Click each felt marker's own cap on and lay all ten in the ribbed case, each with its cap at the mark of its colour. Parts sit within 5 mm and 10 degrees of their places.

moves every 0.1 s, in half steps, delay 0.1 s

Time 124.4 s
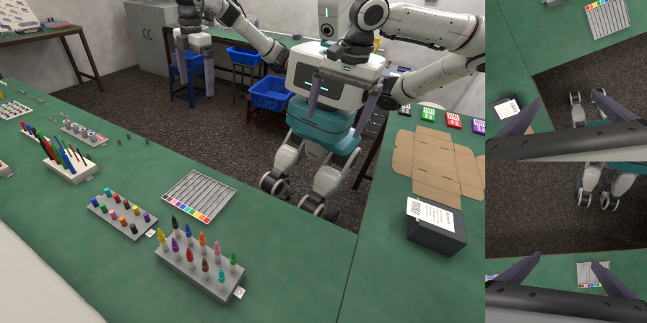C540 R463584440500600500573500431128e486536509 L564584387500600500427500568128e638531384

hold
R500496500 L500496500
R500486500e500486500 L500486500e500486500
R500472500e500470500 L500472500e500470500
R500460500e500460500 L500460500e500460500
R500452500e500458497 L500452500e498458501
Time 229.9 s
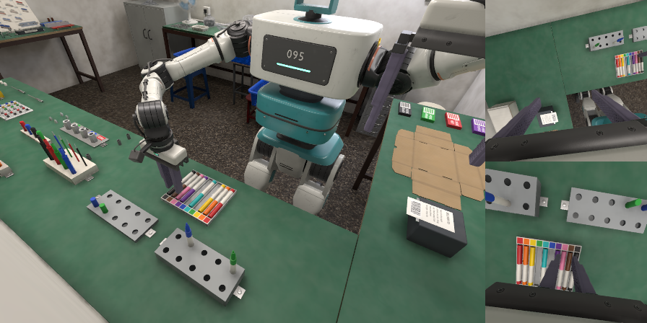C540 R450636373501600502414499552029e430575444 L567549318500600500418500557128e635508340

R451498487469500518500
R449500485469500518500
R448502486467500519500
R448502486467500519500
R448502486467500519500
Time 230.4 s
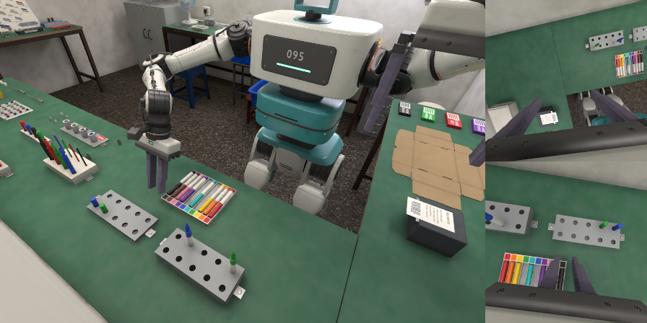C540 R436635369483595472414500552029e427574460 L567549318500600500418500557128e635508340

R448502486468500521500
R449500488468500521500
R451500487467500519500
R449500485467500519500
R448500486467500519500
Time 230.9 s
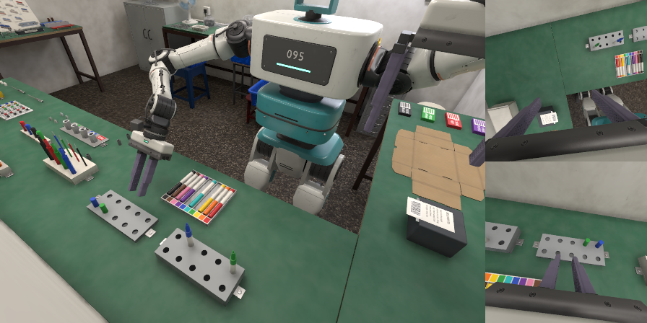C540 R422635366467577445414500552029e428575475 L567549319500600500418500557128e635508340

R446500487467502519500
R448500486467502519500
R449500485468500521500
R453500487470500520500
R461500491475500516500
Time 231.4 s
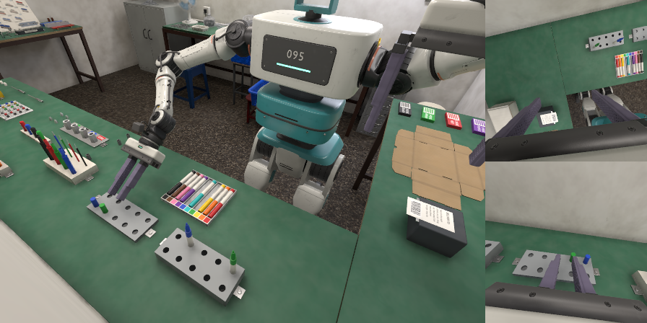C540 R408635362455550426415500552029e432580483 L567549319500600500418500557128e635508340

R472500493481500511500
R485498496490500507500
hold
hold
hold
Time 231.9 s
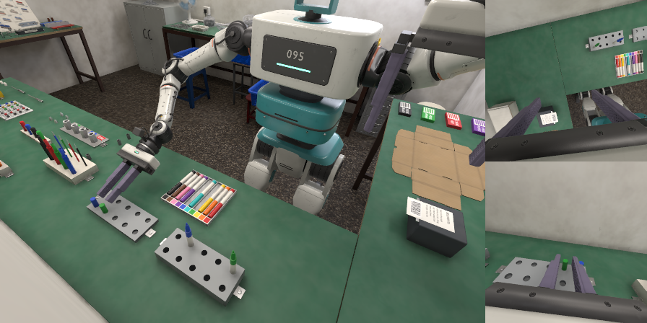C540 R402635360452535420414500552029e435586485 L567549318500600500418500557128e635508340

R493512490
R489526481
R491530484
R494526492
R498516497
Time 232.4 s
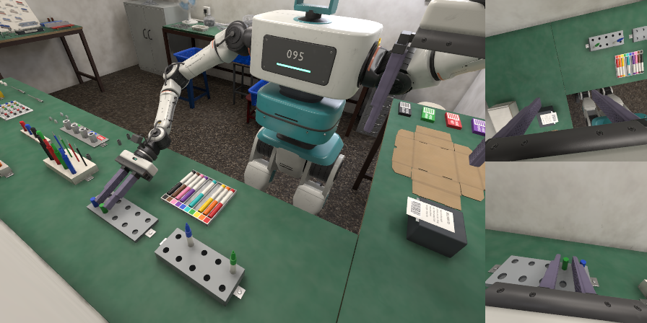C540 R400640357451535420414500552029e436589482 L567549318500600500418500557128e635508340

hold
hold
R500500500500500500471
hold
hold
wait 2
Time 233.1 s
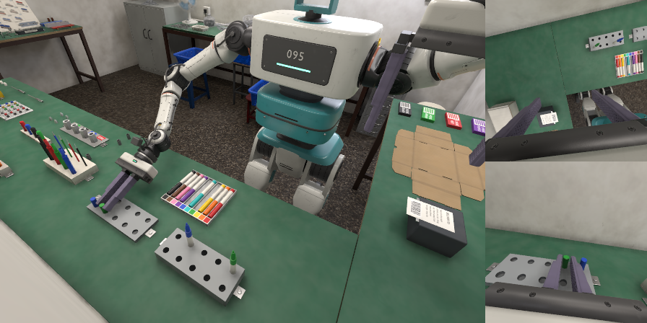C540 R400642357452535420414500552015e437591481 L567549318500600500418500557128e635508340

hold
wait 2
R502470499
R508440497
R534434485
R564442468
